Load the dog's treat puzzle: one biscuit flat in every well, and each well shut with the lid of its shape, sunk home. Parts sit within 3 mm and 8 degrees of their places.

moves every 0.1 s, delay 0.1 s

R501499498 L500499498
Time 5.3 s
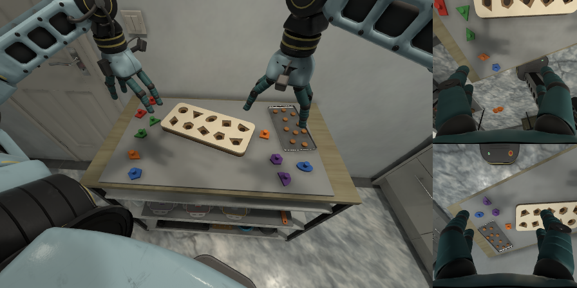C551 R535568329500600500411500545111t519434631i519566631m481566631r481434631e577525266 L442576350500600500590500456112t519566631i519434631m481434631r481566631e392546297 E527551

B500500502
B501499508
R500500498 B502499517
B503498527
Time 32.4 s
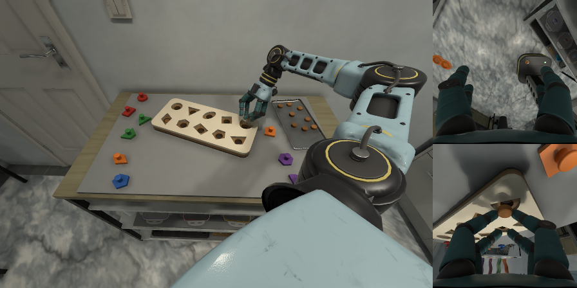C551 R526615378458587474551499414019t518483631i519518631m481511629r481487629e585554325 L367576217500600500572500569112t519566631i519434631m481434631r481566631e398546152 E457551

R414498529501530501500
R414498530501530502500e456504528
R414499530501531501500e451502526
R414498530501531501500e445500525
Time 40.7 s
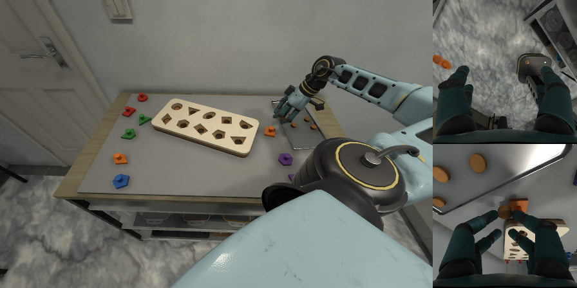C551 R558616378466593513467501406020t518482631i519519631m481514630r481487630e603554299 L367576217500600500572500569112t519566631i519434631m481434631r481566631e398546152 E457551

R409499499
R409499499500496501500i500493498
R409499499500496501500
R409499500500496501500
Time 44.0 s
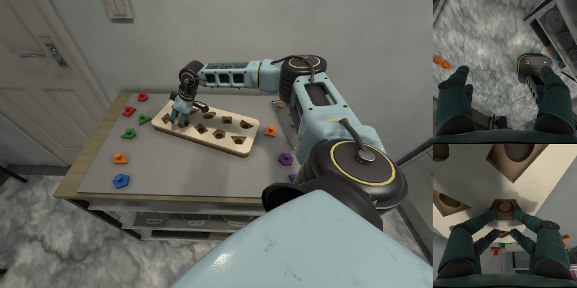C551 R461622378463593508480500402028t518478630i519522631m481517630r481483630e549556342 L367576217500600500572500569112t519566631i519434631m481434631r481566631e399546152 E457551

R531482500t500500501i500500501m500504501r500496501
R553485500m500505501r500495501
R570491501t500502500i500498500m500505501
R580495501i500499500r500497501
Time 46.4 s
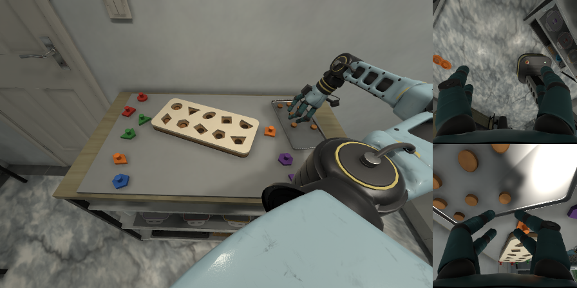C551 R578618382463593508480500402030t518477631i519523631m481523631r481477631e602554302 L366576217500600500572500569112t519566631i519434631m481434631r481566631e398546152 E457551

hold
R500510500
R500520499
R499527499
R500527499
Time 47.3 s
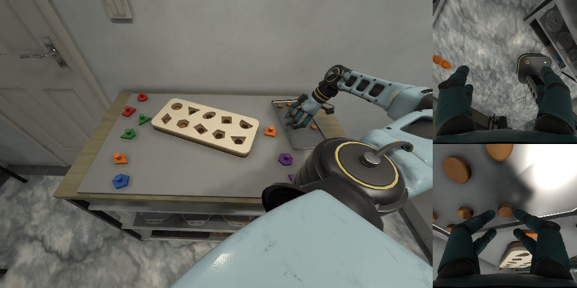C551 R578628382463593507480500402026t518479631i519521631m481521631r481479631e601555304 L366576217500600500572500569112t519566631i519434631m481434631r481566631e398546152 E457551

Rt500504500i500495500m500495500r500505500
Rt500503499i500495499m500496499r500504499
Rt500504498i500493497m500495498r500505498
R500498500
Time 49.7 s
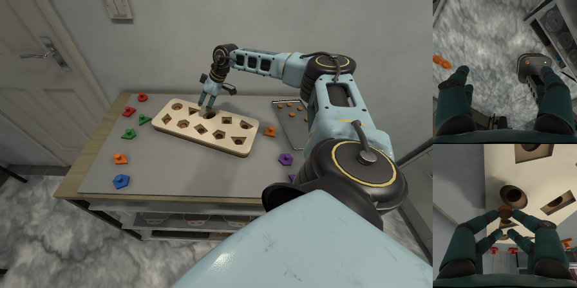C551 R480616396464593507480499402019t518483631i519519632m481511629r481489629e553555341 L367576217500600500572500569112t519566631i519434631m481434631r481566631e399546152 E457551

R464504505
hold
hold
Rt500503499i500493498m500501500r500499500
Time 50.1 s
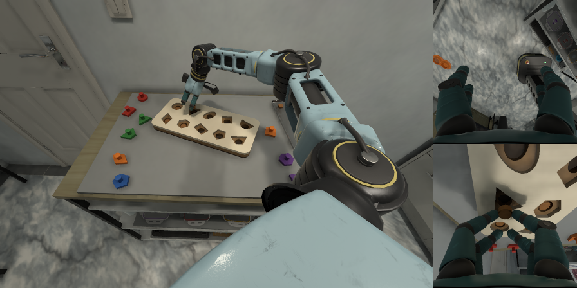C551 R469617398464593507480500402019t518483631i519519632m481511629r481489629e545555342 L367576217500600500572500569112t519566631i519434631m481434631r481566631e399546152 E457551

hold
R501500500
hold
hold
hold
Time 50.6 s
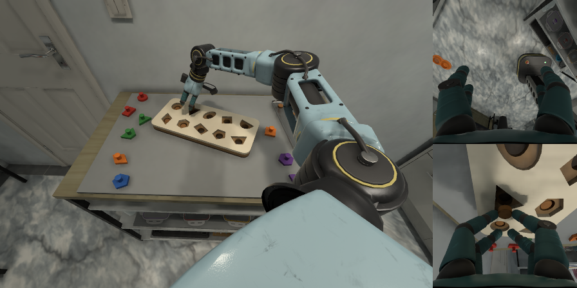C551 R469617398463593508480500402020t518482631i519519631m481512629r481488630e544555342 L367576217500600500572500569112t519566631i519434631m481434631r481566631e399546152 E457551

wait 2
R502506500
R503511500
R503512499
R502509499t500503499i500495498
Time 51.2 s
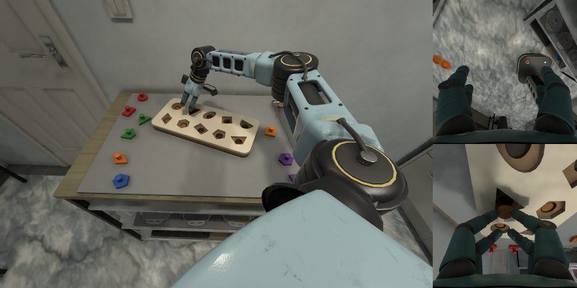C551 R469619398463593508480500402020t518482631i519519631m481512629r481488630e544555342 L367576217500600500572500569112t519566631i519434631m481434631r481566631e399546152 E457551

Rt500501500i500498500
Rt500499500i500501500m500501500r500499500
Rt500497500i500503500m500504500r500496500
Rt500495500i500504500m500505500r500495500
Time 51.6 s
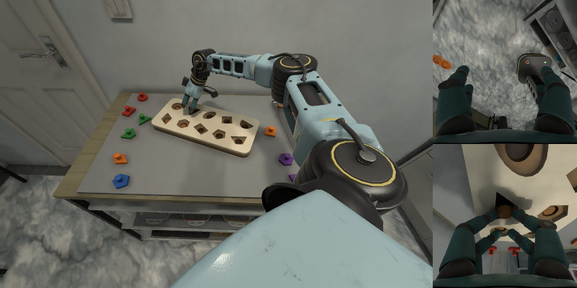C551 R469621398463593508480500402023t518481631i519520632m481513630r481487630e544556342 L367576217500600500572500569112t519566631i519434631m481434631r481566631e399546152 E457551

Rt500496500
hold
hold
R501498499t500499500
R501494499t500499500
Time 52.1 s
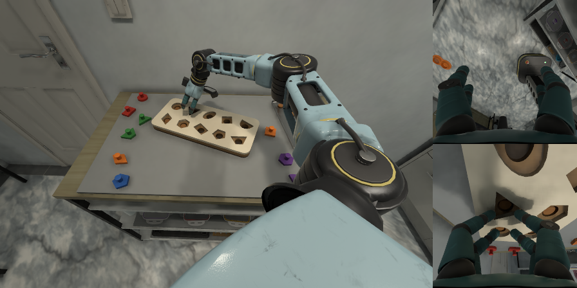C551 R469621398463593508480500402029t518477631i519523632m481517630r481483630e544556342 L367576217500600500572500569112t519566631i519434631m481434631r481566631e399546152 E457551

R504488499t500499500m500503501r500497501
R517486497m500504501r500496501
R533486494500499500500i500500499m500505501r500495501
R554490491500498500500
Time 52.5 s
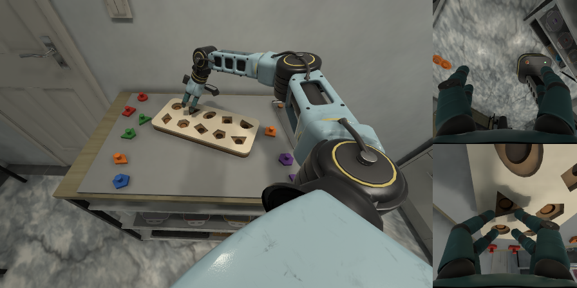C551 R473618398464593508480501402030t518476631i519523632m481520630r481480630e549555342 L367576217500600500572500569112t519566631i519434631m481434631r481566631e399546152 E457551

R569494488499497500500
R580497486499497500500
R584499485499496500500
R586499485499496500500
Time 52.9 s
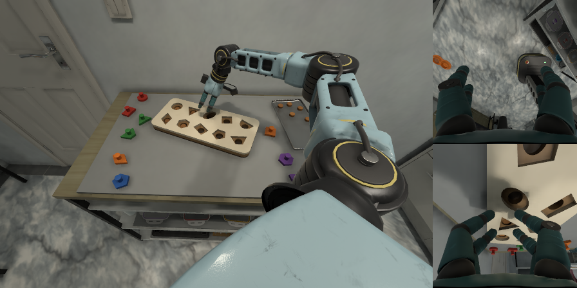C551 R494616395463593507483501402030t518476631i519523631m481522631r481478631e567554336 L367576217500600500572500569112t519566631i519434631m481434631r481566631e399546152 E457551

R586500485499496500500
R586500485499496500500
R586500485
R586499484499496500500
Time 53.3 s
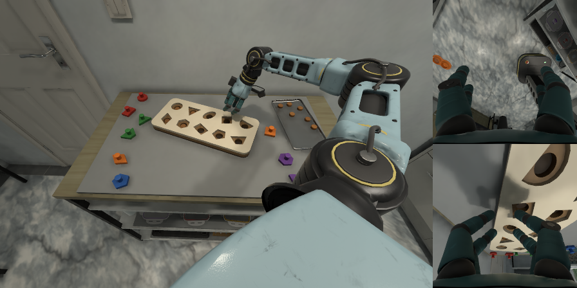C551 R519616391463593506486500401030t518476631i519523631m481522631r481478631e584554326 L367576217500600500572500569112t519566631i519434631m481434631r481566631e398546152 E457551

R586499484
R586499485500496499500e532500463 Le500498500
R586499485500496499500e527502464
R586500485
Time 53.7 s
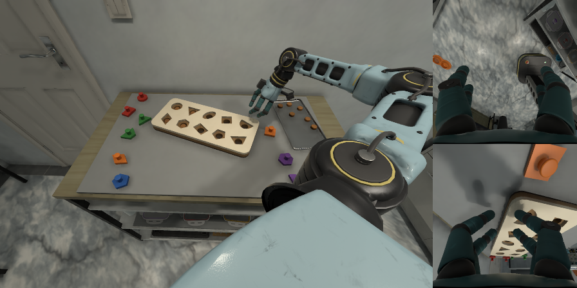C551 R545616387463593504490500401030t518476631i519523631m481522631r481478631e595553314 L367576217500600500572500569112t519566631i519434631m481434631r481566631e398546152 E457551

R586500485499497500500
R586500485499497500500
R586500485500496500500
R585500485500496500500
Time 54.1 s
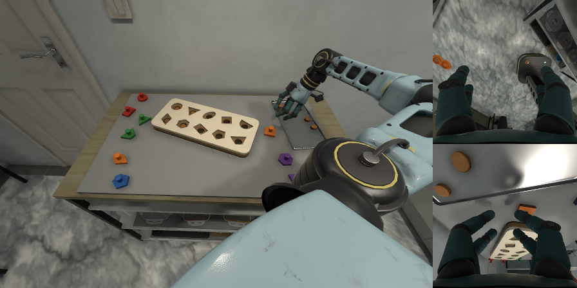C551 R568617383462593503493500400030t518476631i519523631m481522631r481478631e599554308 L367576217500600500572500569112t519566631i519434631m481434631r481566631e398546152 E457551

R582501485e505502491
R571503486500497499500e502504495
R556505489
R536504493
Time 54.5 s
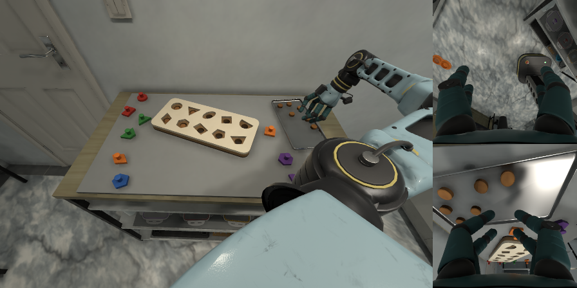C551 R593617379462592501496500400030t518476631i519523631m481522631r481478631e601554304 L366576217500600500572500569112t519566631i519434631m481434631r481566631e398546152 E457551

hold
hold
hold
hold
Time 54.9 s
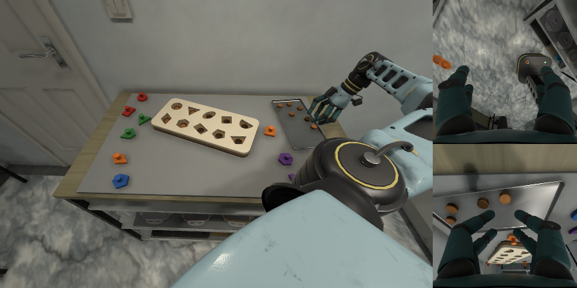C551 R598618378463593501497500400030t518476631i519523631m481522631r481478631e601554304 L366576217500600500572500569112t519566631i519434631m481434631r481566631e398546152 E457551

hold
hold
hold
R499499499
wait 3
R500510498
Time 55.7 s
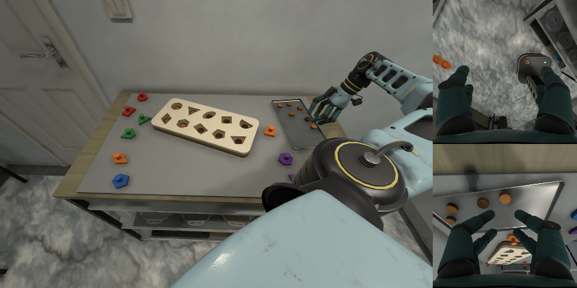C551 R598618378463593501497500400030t518476631i519523631m481522631r481478631e601554304 L366576217500600500572500569112t519566631i519434631m481434631r481566631e398546152 E457551

R499521498
R499528498
R500528499
R500520499
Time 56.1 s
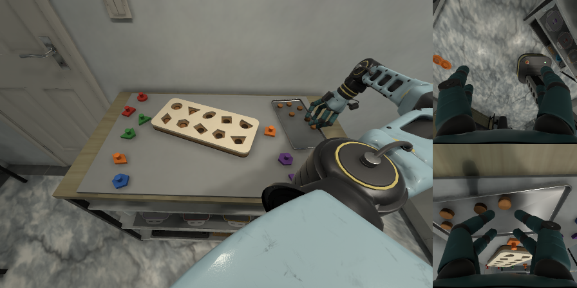C551 R597624378463593501497500400030t518476631i519523631m481522631r481478631e600555305 L366576217500600500572500569112t519566631i519434631m481434631r481566631e398546152 E457551

R500512499t500506500i500496501m500496501r500504501
hold
R500502498500500500500t500506500i500495500m500496500r500504500
Rt500502500
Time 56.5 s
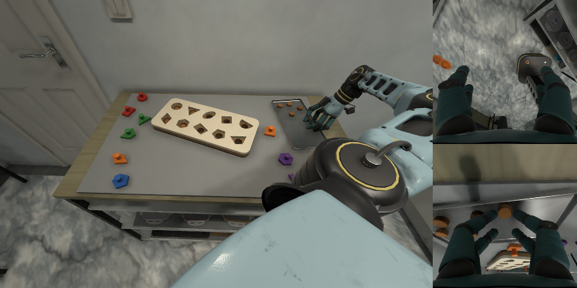C551 R597628378463593501497500400023t518481631i519521632m481519631r481481631e600556306 L366576217500600500572500569112t519566631i519434631m481434631r481566631e398546152 E457551

Rt500504499i500493498m500494498r500506498
Rt500505498i500492498m500493498r500507498
R500499500r500507498
R499489499t500505498m500496499
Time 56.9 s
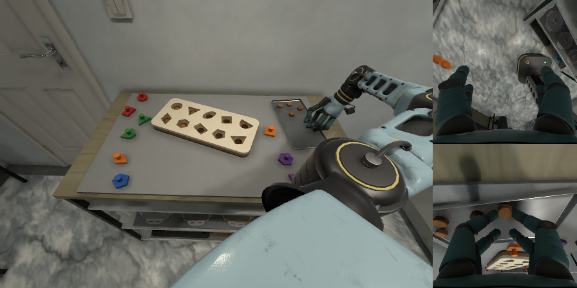C551 R597628378463593501497500400019t518483631i519519631m481513630r481487630e600556306 L367576217500600500572500569112t519566631i519434631m481434631r481566631e398546152 E457551

R495478499t500504499i500494498m500499500r500501500
R480466498500499500500t500503499r500499500e506495487
R461461496500498500500m500501500
R442469495500497500500
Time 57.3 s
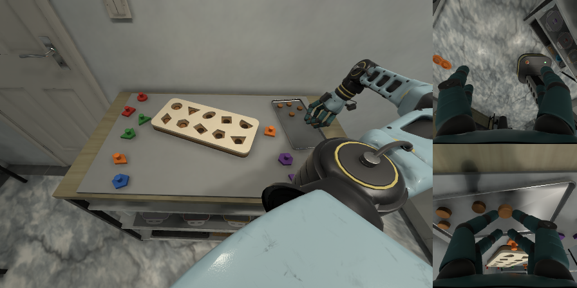C551 R594622378463593501497500400019t518483631i519519631m481512629r481488629e600555304 L366576217500600500572500569112t519566631i519434631m481434631r481566631e398546152 E457551

R428480494500497500500
R420491494500496501500
R416496493t500504499m500499500r500501500e498499505
R414498493500496501500i500493498e495501511
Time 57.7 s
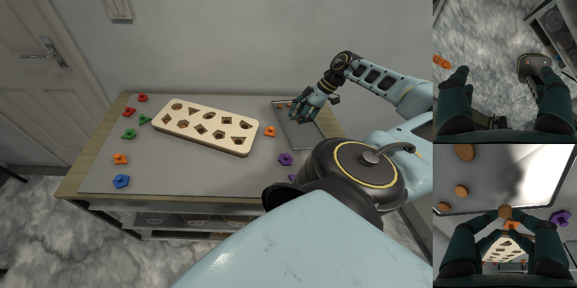C551 R574616377464593500500500400019t518483631i519518631m481513629r481487629e602553301 L367577217500600500572500569112t519566631i519434631m481434631r481566631e398546152 E457551

R414499492500496501500t500505499r500502500
R413499492500496501500m500499500
R413499492500496501500
R413500492
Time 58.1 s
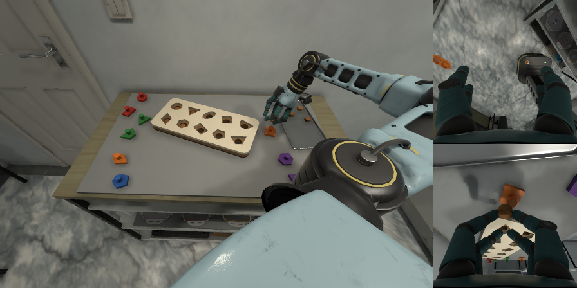C551 R548615375464593499504500400019t518483631i519519631m481512629r481489629e600553305 L367576217500600500572500569112t519566631i519434631m481434631r481566631e398546152 E457551

R414500492500496501500
R414500493
R414499493500496502500
R414500492500496501500
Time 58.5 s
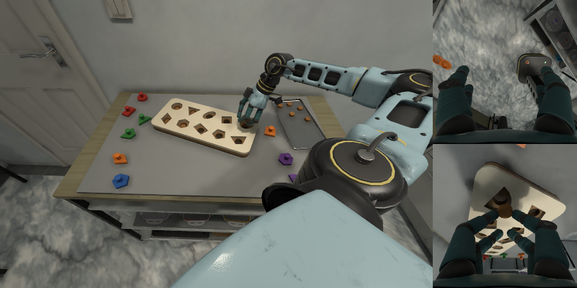C551 R522615373464593497508500400019t518483631i519519631m481511629r481489629e594553316 L367576217500600500572500569112t519566631i519434631m481434631r481566631e398546152 E457551

R414500493500496501500
R415500493500496501500
R418501493e447502538
R429504493500497501500
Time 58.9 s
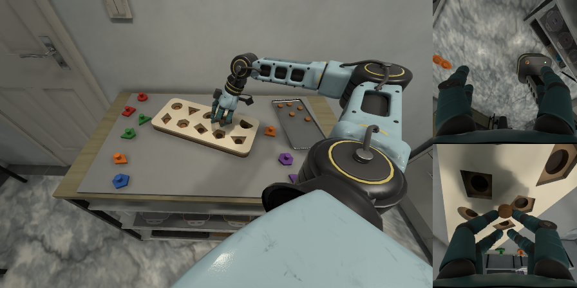C551 R497615371464593495512500401019t518483631i519519631m481511629r481489629e581554328 L367576217500600500572500569112t519566631i519434631m481434631r481566631e399546152 E457551

R444506495
R465506496
hold
hold
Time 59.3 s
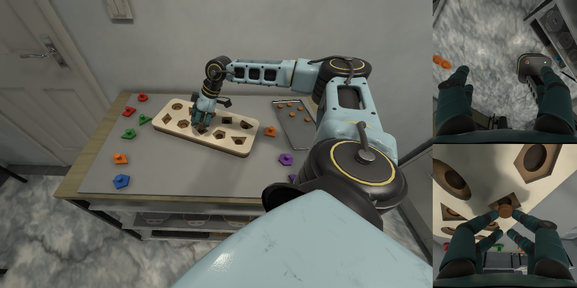C551 R480618369464593494514500401019t518483631i519519631m481511629r481489629e568555336 L367577217500600500572500569112t519566631i519434631m481434631r481566631e399546152 E457551

Rt500503499i500495499m500502501r500498501
hold
R500500500m500501500r500498500
R500501500i500494498
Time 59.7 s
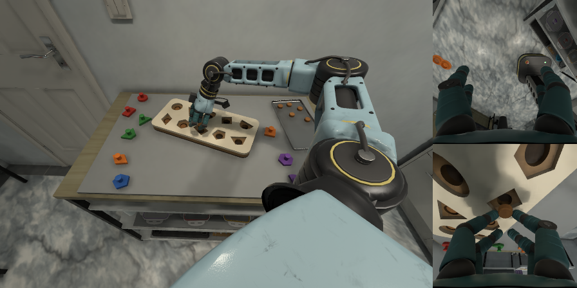C551 R479618369463593495514500401020t518483631i519519631m481512630r481488630e567555337 L367576217500600500572500569112t519566631i519434631m481434631r481566631e399546152 E457551

R500509500
R500517500
R500518500
R500513500t500503499i500496499
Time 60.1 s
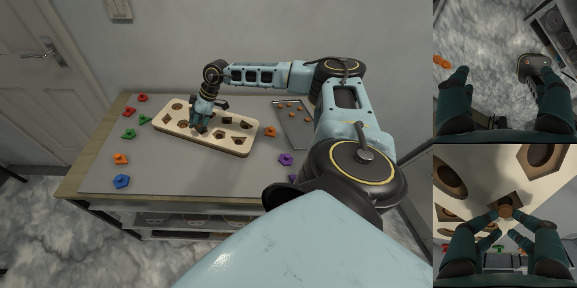C551 R479621369463593495514500401019t518483631i519519631m481512629r481487629e566556337 L367576217500600500572500569112t519566631i519434631m481434631r481566631e399546152 E457551

Rt500501500i500499500
Rt500499500i500501500m500501500r500499500
Rt500497500i500504500m500504500r500497500
Rt500496499i500506500m500505500r500495500
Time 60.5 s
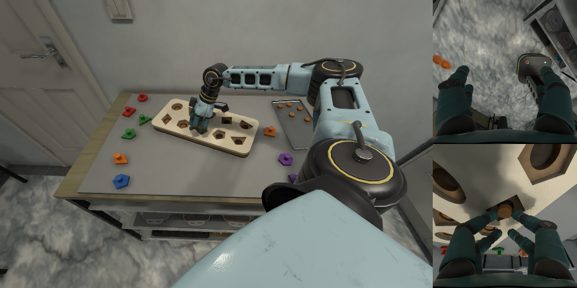C551 R479623369463593495514500401021t518481632i519518631m481513629r481487629e565557337 L367576217500600500572500569112t519566631i519434631m481434631r481566631e399546152 E457551

Rt500497500
hold
Ri500506502
R501500499i500507502
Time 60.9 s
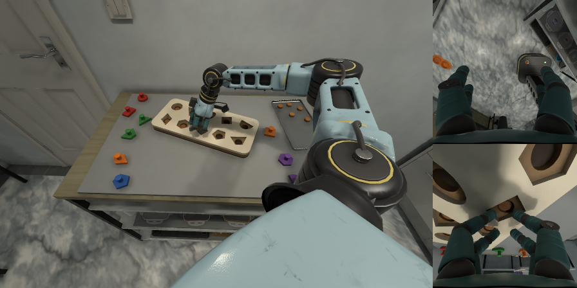C551 R479623369463593495514500401024t518479631i519520630m481517629r481482629e565557337 L367576217500600500572500569112t519566631i519434631m481434631r481566631e399546152 E457551

R501495499
R503489499t500497500i500509502m500503500r500498500
R514484501500502500500i500509502m500504501r500496501
R530481504500504500500t500499500i500501501m500504502
R551485508500507500500i500497500m500503502r500496502
